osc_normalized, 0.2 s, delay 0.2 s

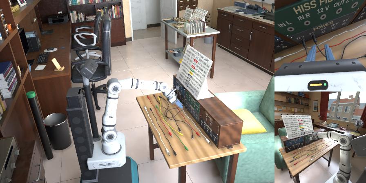R 642 70 839, 64 -8 -76, -14 -99 -1, 27. Camera 257 -1567 1862, 3 88 -47, 100 -7 -7

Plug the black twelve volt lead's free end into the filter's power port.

[0.008, -0.157, -0.002, 0.006, -0.003, -0.217, 0.52]
